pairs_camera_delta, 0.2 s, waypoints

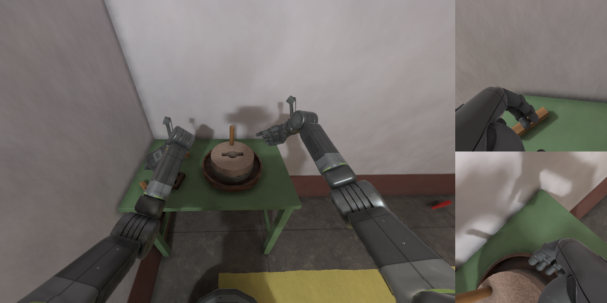R 167 -74 760, -83 22 52, 54 8 84, 76, tips 15 1 124, 21 92 126, 4 92 125, -13 92 122, -27 93 108. L -298 50 690, -21 36 91, 87 -36 34, 36, tips 15 -21 125, 24 -72 125, 6 -72 125, -10 -41 66, -21 -39 60. Base. Camera 655, 1 -75 -66

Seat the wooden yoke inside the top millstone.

R: position x=+3 y=+1 z=+0 grip=+1 thumb thumb_x=-1 thumb_y=+1 thumb_z=+0 index index_x=+0 index_y=+0 index_z=+0 middle middle_x=+0 middle_y=+0 middle_z=+0 ring ring_x=+0 ring_y=+0 ring_z=+0 little little_x=+0 little_y=+1 little_z=-1 | L: position x=-42 y=+30 z=-2 rotation rx=-3.2 ry=-6.5 rz=-5.8 grip=-1 thumb thumb_x=+0 thumb_y=+0 thumb_z=+0 index index_x=+0 index_y=-1 index_z=+0 middle middle_x=+0 middle_y=+1 middle_z=+0 ring ring_x=+0 ring_y=+0 ring_z=-1 little little_x=-1 little_y=+0 little_z=+0 | base forward=+0 left=+0 turn_left=+0.0
